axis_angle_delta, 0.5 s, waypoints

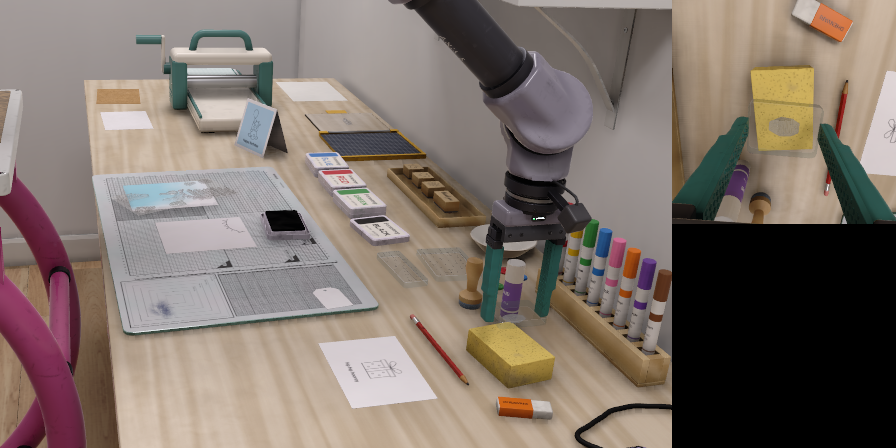R 910 -299 840, 0 0 -100, -100 -1 0, 63. Camera 404 -1141 1328, 28 88 -38, 96 -28 6

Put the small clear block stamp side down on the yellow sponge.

position: 0.0 -0.2 -3.0; gripper: 5.3
